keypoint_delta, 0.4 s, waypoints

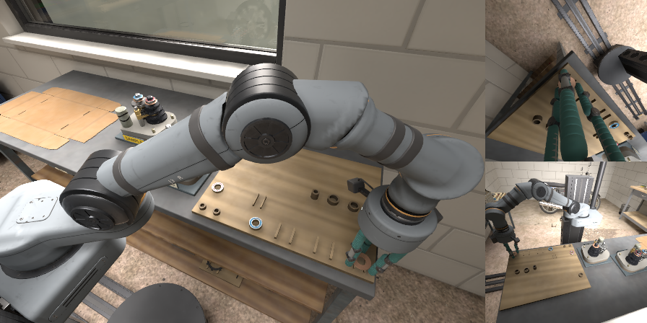R 239 529 217, -1 100 0, -41 0 -91, 38. Base. Camera 557, -3 70 71, 100 4 0

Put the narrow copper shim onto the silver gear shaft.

R467461524497499492503499508 B500500500
